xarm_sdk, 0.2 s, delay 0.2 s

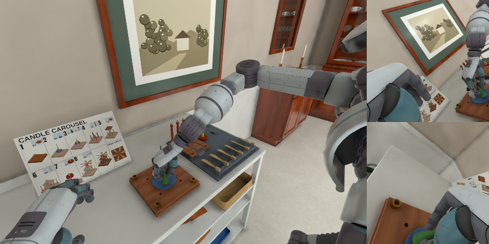R 656 259 95, 14 -2 -99, 49 87 5, 5, tips 22 41 153, 24 77 154, 9 56 79. L 559 600 295, 37 -35 -86, -61 60 -51, 62, tips 22 -17 153, 30 -99 154, 6 -99 154. Camera 224 640 664, 56 -68 -47, -77 -63 -2
right.set_servo_cartesian([655.7, 259.2, 94.8, 177.0, 7.5, 149.9])
right.set_gripper_position(36)
right.move_thumb(21.5, 41.2, 152.8)
right.move_index(23.8, 77.0, 154.4)
right.move_middle(9.0, 56.3, 78.7)
left.set_servo_cartesian([559.5, 599.8, 295.4, -149.1, 0.5, -134.3])
left.set_gripper_position(440)
left.move_thumb(21.5, -17.1, 153.3)
left.move_index(29.7, -99.3, 154.5)
left.move_middle(6.0, -98.8, 154.5)

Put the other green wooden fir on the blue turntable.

right.set_servo_cartesian([655.8, 259.0, 91.6, 176.9, 7.5, 149.9])
right.set_gripper_position(0)
right.move_thumb(23.4, 50.4, 150.2)
right.move_index(25.1, 68.7, 151.9)
right.move_middle(9.0, 56.3, 78.6)
left.set_servo_cartesian([559.5, 599.7, 295.5, -149.1, 0.5, -134.3])
left.set_gripper_position(441)
left.move_thumb(21.7, -17.0, 153.3)
left.move_index(29.7, -99.7, 154.8)
left.move_middle(6.0, -99.0, 154.5)
